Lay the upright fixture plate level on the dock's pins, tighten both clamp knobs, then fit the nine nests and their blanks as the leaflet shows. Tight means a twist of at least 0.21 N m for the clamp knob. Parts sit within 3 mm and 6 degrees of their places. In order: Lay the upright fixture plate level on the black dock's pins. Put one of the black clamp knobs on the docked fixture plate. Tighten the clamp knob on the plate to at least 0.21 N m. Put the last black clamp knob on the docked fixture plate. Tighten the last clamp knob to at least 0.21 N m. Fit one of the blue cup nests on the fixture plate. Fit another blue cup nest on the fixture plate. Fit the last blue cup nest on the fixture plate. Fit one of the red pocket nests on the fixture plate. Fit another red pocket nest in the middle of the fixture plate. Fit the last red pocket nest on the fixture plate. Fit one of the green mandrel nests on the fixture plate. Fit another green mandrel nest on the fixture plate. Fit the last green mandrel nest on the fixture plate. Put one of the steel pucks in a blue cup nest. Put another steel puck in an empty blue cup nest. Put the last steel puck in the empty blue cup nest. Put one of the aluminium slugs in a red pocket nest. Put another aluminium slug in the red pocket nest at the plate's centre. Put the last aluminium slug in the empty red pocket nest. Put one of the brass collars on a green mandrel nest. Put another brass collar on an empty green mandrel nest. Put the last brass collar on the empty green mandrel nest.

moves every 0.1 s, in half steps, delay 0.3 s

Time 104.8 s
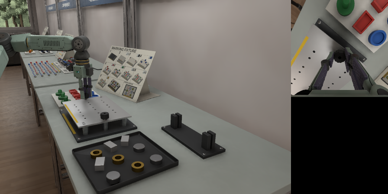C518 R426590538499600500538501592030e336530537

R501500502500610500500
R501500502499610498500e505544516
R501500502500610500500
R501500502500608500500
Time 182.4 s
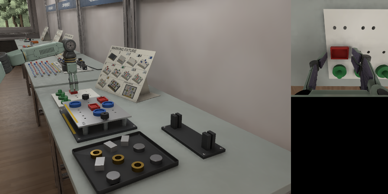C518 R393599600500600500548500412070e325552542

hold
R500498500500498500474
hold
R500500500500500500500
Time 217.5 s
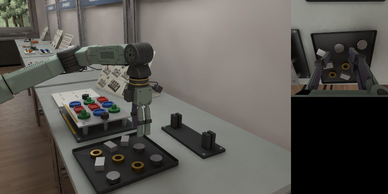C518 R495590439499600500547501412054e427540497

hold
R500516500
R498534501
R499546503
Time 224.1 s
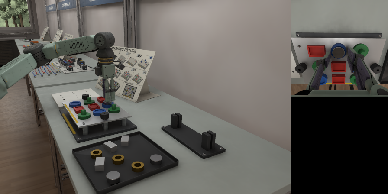C518 R459582512500600500548500412048e376540538

R552500407
R551500408
R549500409
R550500411e572502449
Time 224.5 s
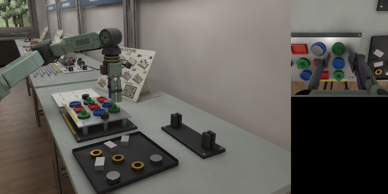C518 R468580495500600500547500412053e388537533

R552500410
R552500407
R551500408
R549500409
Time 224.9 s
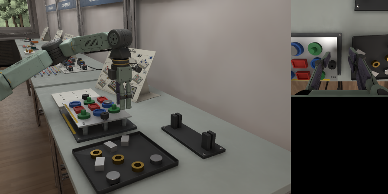C518 R479580476499600500547500412052e404536522

R551500408
R551500408
R550500411
R551500408
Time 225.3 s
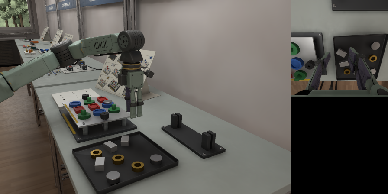C518 R490580455499600500547500412052e418536507

R550500411
R547516417501500497500
R538544434
R524558458
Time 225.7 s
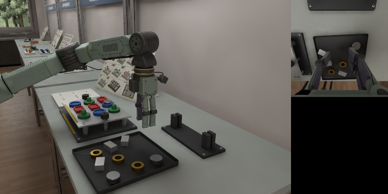C518 R500580436499600500547500412052e429536488

R512550481
R503532498
hold
R501504502
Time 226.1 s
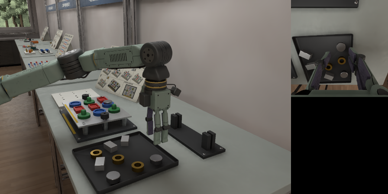C518 R508587421499600500547501412052e436541472

hold
hold
R498516501
R498534501
R499546503
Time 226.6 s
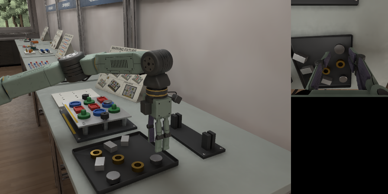C518 R509592420500600500547500412052e436543473

R501546502
R500540500
R499528498
R500514500
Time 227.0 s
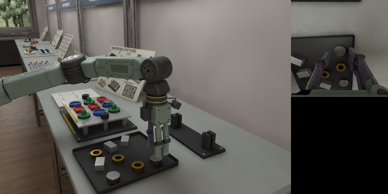C518 R509599421500600500548500412052e437547475

hold
hold
R500500500500500500475
hold
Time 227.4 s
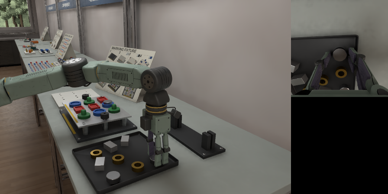C518 R508604421500600500547500412053e437549476

hold
hold
hold
hold
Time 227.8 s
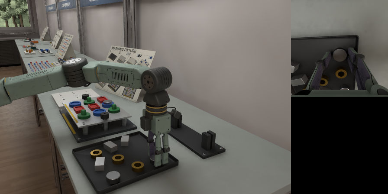C518 R509604421500600500547500412047e437549476

hold
hold
hold
hold
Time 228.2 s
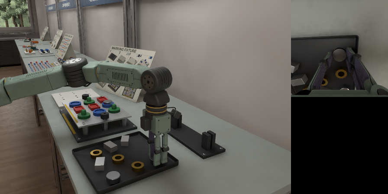C518 R509604421500600500547500412039e437549476

R500478500
R500452500
R497422502
R492404507
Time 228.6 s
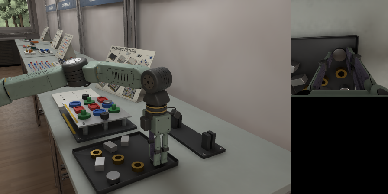C518 R509604421500600500547500412038e437549476

R477410527
R459432552
R443462573
R433486583
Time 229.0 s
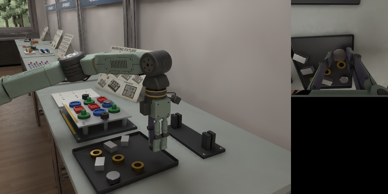C518 R507587422500600500547500412038e434540476

R429498585
R431500584e446498594
R431500584
R433502583
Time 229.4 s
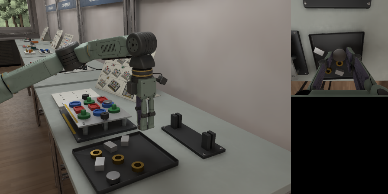C518 R497580435501600500547500412038e427535492

R433500583
R429500585
R429500585
R429502585
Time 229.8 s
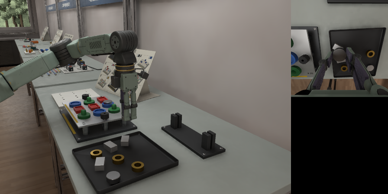C518 R482580453501600500547500412038e414534511

R433500583e422514557
R433500583
R434506582
R438514573
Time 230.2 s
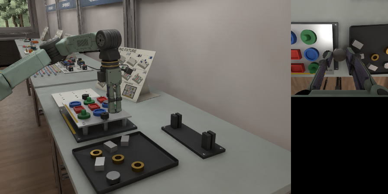C518 R468580471501600500547500412038e397534526

R462526545
R483532522
R496522505
R500508500
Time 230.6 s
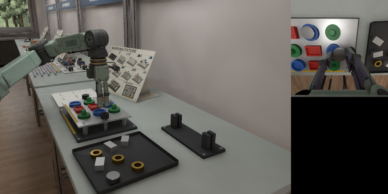C518 R453582490501600500547500412038e377539538

R500500500
hold
hold
R500504500
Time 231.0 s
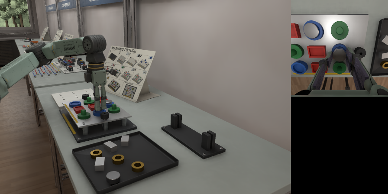C518 R452586491500600500547500412038e377540539

R500508500
R500510500
R500510500
R500510500
R500508500
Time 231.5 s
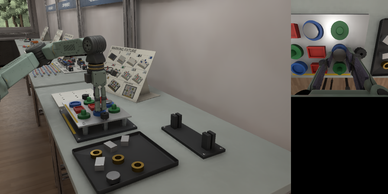C518 R452587491500600500547500412038e376541539

R500504500
hold
hold
R500502500501500502514
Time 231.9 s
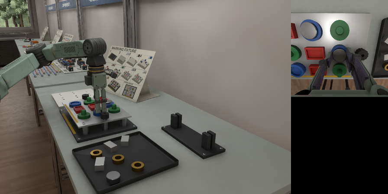C518 R452589491500600500547500412038e376542539

R500502500501500502510
hold
hold
R502486499
